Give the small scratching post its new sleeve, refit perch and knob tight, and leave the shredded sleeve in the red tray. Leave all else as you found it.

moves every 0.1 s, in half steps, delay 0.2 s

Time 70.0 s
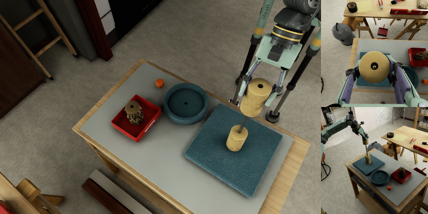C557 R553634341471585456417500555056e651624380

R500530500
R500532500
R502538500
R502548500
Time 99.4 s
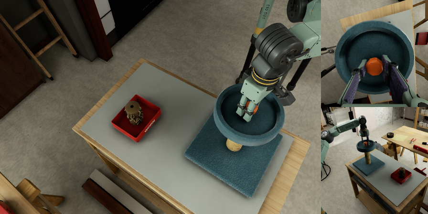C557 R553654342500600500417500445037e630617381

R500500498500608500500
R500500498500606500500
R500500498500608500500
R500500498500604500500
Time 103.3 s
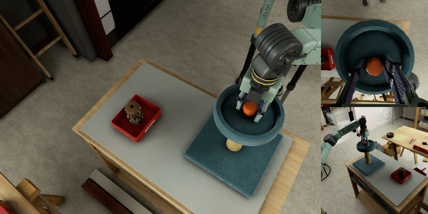C557 R553654341500600500589500454047e629628376

R500500500500394500500
R500500500500392500500
R500500500500394500500
R500500500500390500500
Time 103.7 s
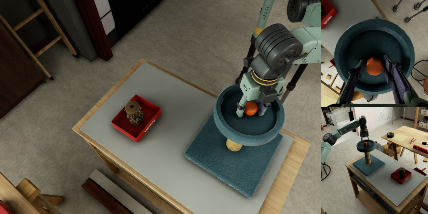C557 R553654341500600500594500533047e629626377

R500500500500390500500
R500500500500394500500
R500498500500392500500
R500498500500394500500
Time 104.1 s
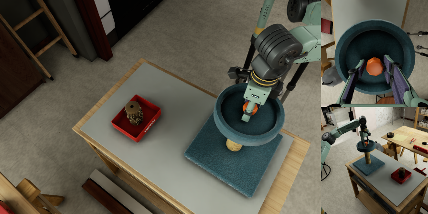C557 R553654341500600500542500591047e630623379

R500500500500392500500
R500500500500392500500
R500500500500390500500
R500500500500392500500e501490506
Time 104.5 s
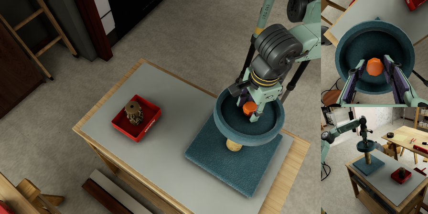C557 R553654341500600500465500594047e630619380

R500500500500392500500e502500500
R500500500500390500500
R500500500500392500500e500502498
R500500500500392500500
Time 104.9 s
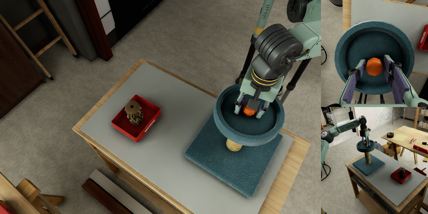C557 R553654341500600500408500539047e630617381

R500502500500392500500e500498500
R500500500500394498500e498506498
R500500500500394498500
R500500500500392500500e500500500
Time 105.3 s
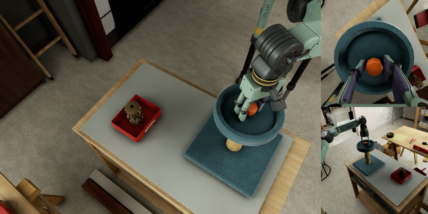C557 R553654341500600500409500459047e631616382

R500498500500420500500e501510494
R500500500500464500500
hold
R502500500500500500460
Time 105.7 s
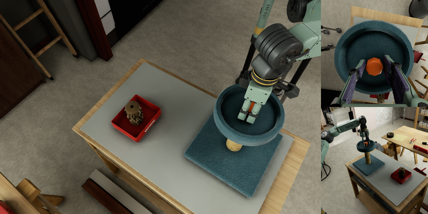C557 R553654341500600500458500409047e630618381

R502500500500500500460
R500500500500500500460
R500500500500502500461
hold
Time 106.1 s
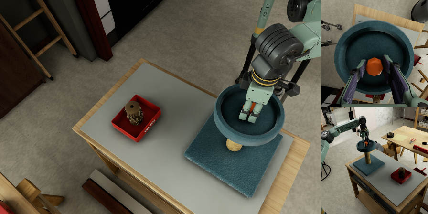C557 R553654341500600500462500407038e631618381

R498500498500500500500
hold
R498500500500528500500
R500500500500572500500
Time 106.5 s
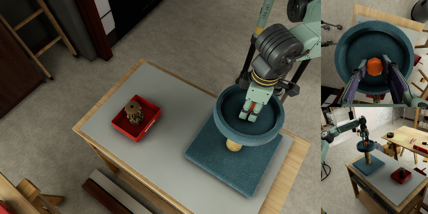C557 R553654341500600500462500408037e630618381

R500500500500600500500
R498500500500608500500
R498500500500606500500
R500500500500608500500
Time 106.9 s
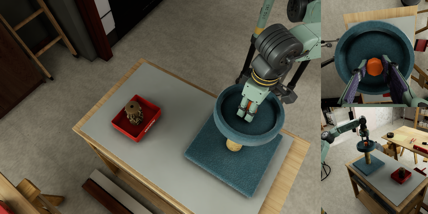C557 R553654341500600500425500433037e630620380

R500500500500608500500
R500500500500608500500
R500500500500608500500
R500500500500610500500
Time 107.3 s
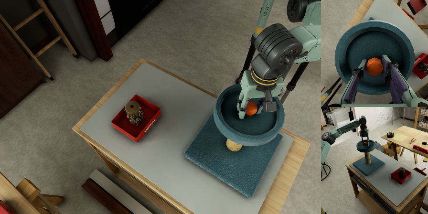C557 R553654341500600500401500516037e630624378

R500500500502608500500
R500500500502608500500
R500500500500610500500
R500500500500608500500
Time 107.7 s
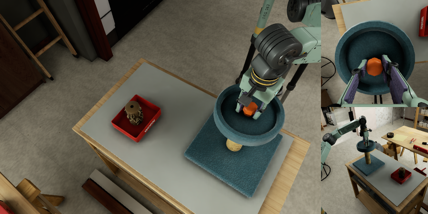C557 R553654341500600500436500577037e629626377

R500500500502606500500e500498502
R500500500502610500500
R500500500502610500500
R500500498502606500500
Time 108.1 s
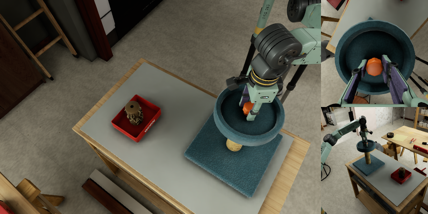C557 R553654341500600500522500598037e629627377

R500500498502606500500e501490504
R500500498502608500500
R500500498500610500500
R500500498500608500500
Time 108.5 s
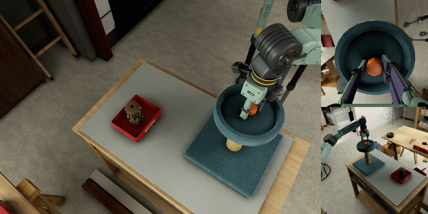C557 R553654342500600500579500561037e629628377

R500500498500608500500e498498500
R500500498500610500500e501490504
R500500498500608500500
R500500498500608500500
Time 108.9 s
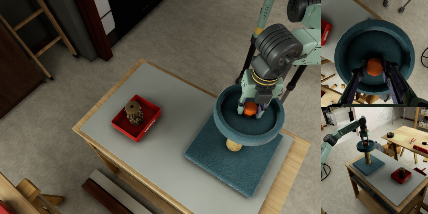C557 R553654342500600500599500484037e629628376

R500500498500580500500
R500500498500536500500
hold
hold
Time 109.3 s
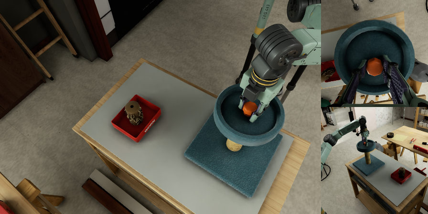C557 R553654342500600500563500422037e629629376

R500500498500498500510
hold
hold
hold
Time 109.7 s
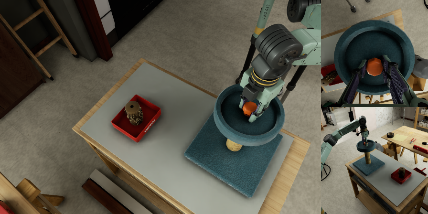C557 R553654342500600500560500420037e629629376

R498500500500490500500
R498500500500452500500
R500500500500412500500
R502500500500394500500
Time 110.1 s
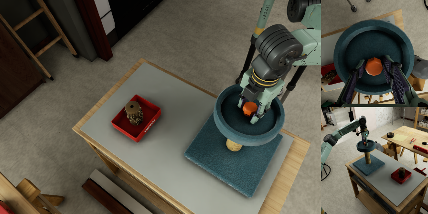C557 R553654341500600500562500422047e628629376

R502500500500392500500
R500500500500392500500
R498500500500392500500
R500500500500392500500
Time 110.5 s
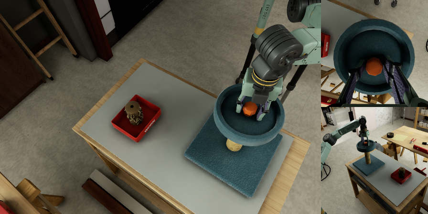C557 R553654341500600500598500482047e629626377

R500500502500392500500
R500500500500394500500
R500500500500392500500
R500500500500390500500
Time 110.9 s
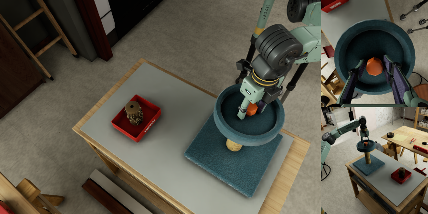C557 R553654341500600500581500559047e630623378

R500500500500394500500
R502500498500392500500
R500498500500394500500e500476512
R500500500500390500500e499488506
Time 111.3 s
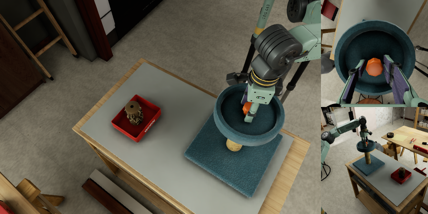C557 R553654341500600500513500599047e630620380

R500500500500392500500e500498500
R500502500500392500500
R500500500500390500500e500498500
R500498502500390500500e498504498
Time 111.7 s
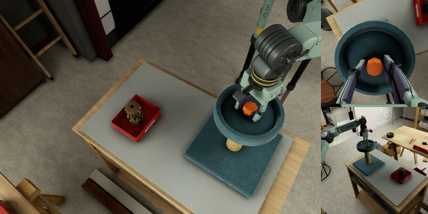C557 R553654341500600500439500579047e631617381

R500500500500390500500
R500500500500392500500e498502498
R500498500500392500500
R500502500500390500500e500500500
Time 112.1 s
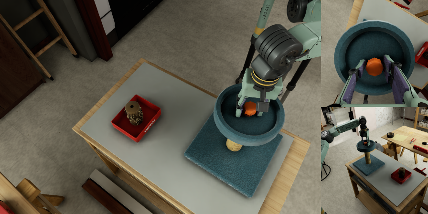C557 R553654341500600500401500510047e631617382

R500500500500392500500e500504498
R500500500500394500500
R500500500500404500500
R500500500500440500500
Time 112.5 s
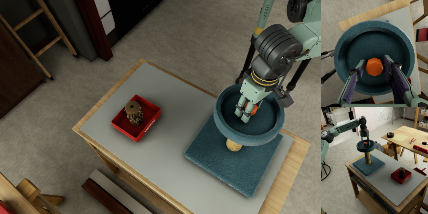C557 R553654341500600500424500435047e631617381

hold
hold
R500500500500500500460
R500500500500500500460
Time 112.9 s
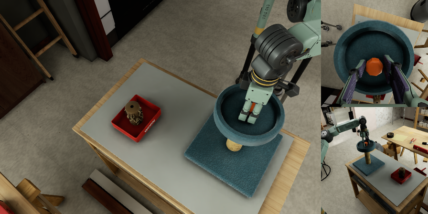C557 R553654341500600500461500408047e631615382

R500500500500500500460
R500500500500500500460
hold
hold
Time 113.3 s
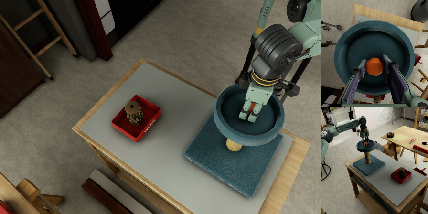C557 R553654341500600500461500408038e631615382

R500500500500510500500
R500500500500550500500
R500500500500590500500
R500500500500606500500
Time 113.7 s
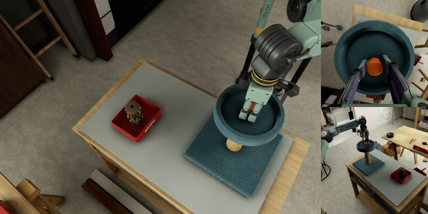C557 R553654341500600500459500409037e631615382

R500500500500608500500
R500500500500608500500
R500500500500610500500
R500500500500610500500
